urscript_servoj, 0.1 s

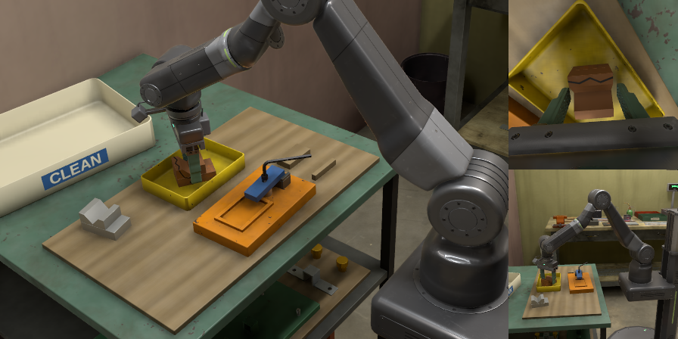R joints -13 47 74 0 59 -42, 628 66 41, 0 0 -100, 82 -58 0, 66. Torso joints 405. Base. Camera -311 938 939, 54 -61 -58, -78 -62 -7
servoj([-0.2296, 0.8263, 1.2831, 0.0016, 1.0263, -0.7284])
rq_move(102)
set_torso([0.405])
set_base([0.000, 0.000, 0.0000])

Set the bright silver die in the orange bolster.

servoj([-0.2379, 0.8038, 1.2611, -0.0084, 1.0830, -0.6979])
set_base([0.000, 0.000, -0.0001])
